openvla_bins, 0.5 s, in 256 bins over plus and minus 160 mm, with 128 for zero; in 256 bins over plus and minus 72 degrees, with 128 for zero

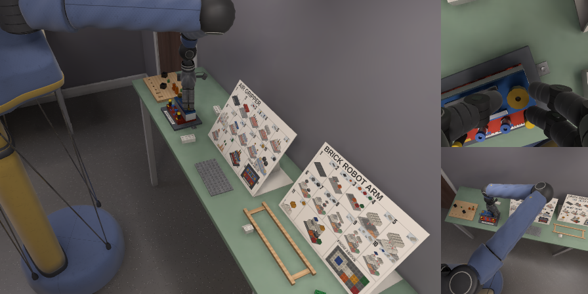R -149 -206 1619, -4 76 65, 4 65 -76, 27, tips 0 -25 177, 15 25 178, -15 24 178. Base. Camera 1004, 4 -76 -65

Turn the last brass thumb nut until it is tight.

126 130 127 132 57 67 46 128 128 128 128 128 128 128 128 128 128 128 128
